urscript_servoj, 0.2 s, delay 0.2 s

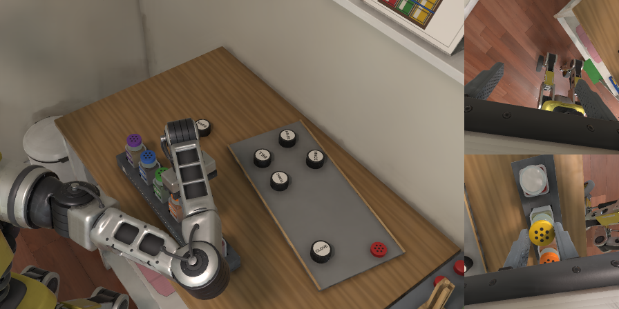R joints 73 108 -56 137 -76 105 -25, 218 -399 965, -7 -10 -99, -82 57 0, 37. L joints -13 139 42 98 141 -99 37, 348 249 1169, 0 0 -100, 0 -100 0, 110. Torso joints 338. Base. Camera -479 -719 1973, 64 21 -74, 31 -95 0
servoj([1.2765, 1.8847, -0.9763, 2.3881, -1.3324, 1.8275, -0.4284]) # right
rq_move(170) # right
servoj([-0.2198, 2.4227, 0.7363, 1.7138, 2.4577, -1.7339, 0.6474]) # left
rq_move(0) # left
set_torso([0.338])
set_base([0.000, 0.000, 0.0000])

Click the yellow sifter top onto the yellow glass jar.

servoj([1.2383, 1.9049, -1.0483, 2.4120, -1.3995, 1.7383, -0.4342]) # right
rq_move(255) # right
servoj([-0.2208, 2.4234, 0.7365, 1.7131, 2.4579, -1.7337, 0.6474]) # left
set_base([0.000, 0.000, -0.0001])
